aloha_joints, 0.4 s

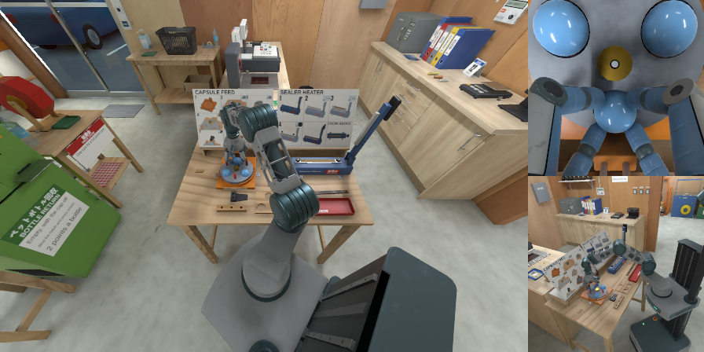R joints 81 -59 46 75 0 59 -16, 528 -345 64, -1 0 -100, 99 -12 0, 39, tips 0 -30 156, 29 0 157, 0 28 157, -29 0 157. Torso joints 575. Base. Head -52 50. Camera -12 103 743, 40 -50 -77, -78 -62 0
[1.411, -1.025, 0.809, 1.301, 0.006, 1.036, -0.271, 0.24, 0.000, -0.030, 0.156, 0.029, 0.000, 0.157, 0.000, 0.028, 0.157, -0.029, 0.000, 0.157, 0.575, 0.000, 0.000, 0.000, -0.902, 0.874]

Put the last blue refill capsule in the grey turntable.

[1.412, -1.026, 0.808, 1.302, 0.006, 1.035, -0.271, 0.30, 0.000, -0.035, 0.156, 0.035, 0.000, 0.157, 0.000, 0.033, 0.157, -0.035, 0.000, 0.157, 0.575, 0.000, 0.000, 0.000, -0.899, 0.873]
